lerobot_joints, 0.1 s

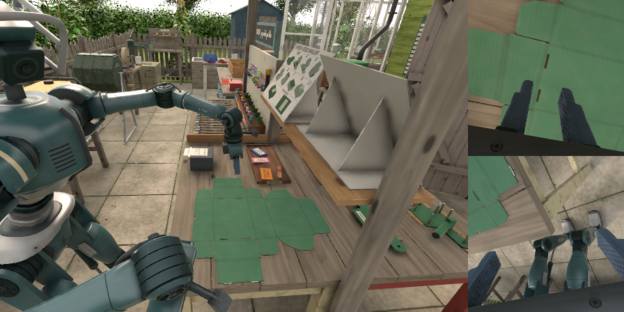R joints 52 68 -36 93 -78 98 -144, 446 -357 184, 1 44 -90, -24 -87 -44, 110. L joints 97 21 -102 62 -85 78 -139, 617 144 148, 14 -1 -99, 1 -100 1, 30. Torso joints 424. Base. Camera 498 -664 648, 11 87 -48, 99 -10 5
{"right_j1.pos": 52.1, "right_j2.pos": 67.5, "right_j3.pos": -36.4, "right_j4.pos": 92.5, "right_j5.pos": -78.2, "right_j6.pos": 98.3, "right_j7.pos": -143.8, "right_grip.pos": 100, "left_j1.pos": 96.7, "left_j2.pos": 20.8, "left_j3.pos": -102.2, "left_j4.pos": 61.6, "left_j5.pos": -84.6, "left_j6.pos": 77.9, "left_j7.pos": -139.3, "left_grip.pos": 28, "t1.pos": 423.9, "forward.pos": 0.0, "left.pos": 0.0, "turn_left.pos": 0.0}

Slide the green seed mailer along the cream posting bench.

{"right_j1.pos": 59.9, "right_j2.pos": 57.0, "right_j3.pos": -46.6, "right_j4.pos": 87.2, "right_j5.pos": -82.3, "right_j6.pos": 96.3, "right_j7.pos": -141.0, "right_grip.pos": 100, "left_j1.pos": 96.7, "left_j2.pos": 20.8, "left_j3.pos": -102.2, "left_j4.pos": 61.5, "left_j5.pos": -84.5, "left_j6.pos": 78.0, "left_j7.pos": -139.4, "left_grip.pos": 28, "t1.pos": 423.2, "forward.pos": -0.1, "left.pos": 0.2, "turn_left.pos": 0.0}
